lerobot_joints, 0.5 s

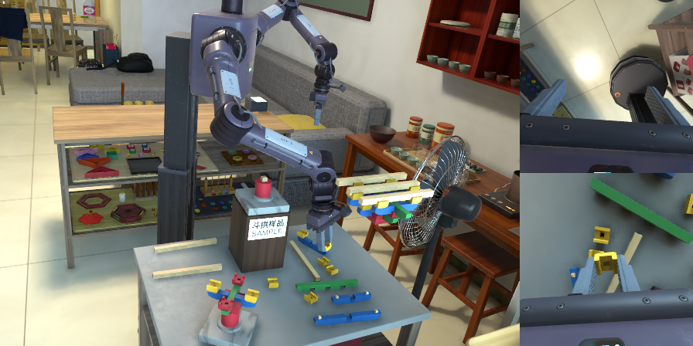R joints 30 60 -55 85 -54 -26 -48, 469 -362 99, 20 0 -98, -57 -81 -11, 27. L joints -46 120 25 118 -59 7 138, 399 331 289, 0 0 -100, 0 -100 0, 110. Torso joints 900. Base. Camera 357 -1580 854, -8 91 -41, 99 14 10
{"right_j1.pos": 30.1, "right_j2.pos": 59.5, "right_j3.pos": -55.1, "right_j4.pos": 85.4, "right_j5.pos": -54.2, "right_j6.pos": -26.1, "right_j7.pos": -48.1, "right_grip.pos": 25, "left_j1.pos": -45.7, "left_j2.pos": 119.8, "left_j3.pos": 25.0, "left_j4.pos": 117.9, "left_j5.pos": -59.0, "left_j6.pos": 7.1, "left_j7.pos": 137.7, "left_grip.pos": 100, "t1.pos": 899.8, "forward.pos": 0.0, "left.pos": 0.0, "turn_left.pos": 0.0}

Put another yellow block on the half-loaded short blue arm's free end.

{"right_j1.pos": 43.0, "right_j2.pos": 39.1, "right_j3.pos": -56.4, "right_j4.pos": 63.3, "right_j5.pos": -76.9, "right_j6.pos": -23.3, "right_j7.pos": -43.3, "right_grip.pos": 0, "left_j1.pos": -45.6, "left_j2.pos": 119.7, "left_j3.pos": 25.0, "left_j4.pos": 118.0, "left_j5.pos": -59.1, "left_j6.pos": 7.0, "left_j7.pos": 137.7, "left_grip.pos": 100, "t1.pos": 899.8, "forward.pos": 0.0, "left.pos": 0.0, "turn_left.pos": 0.0}
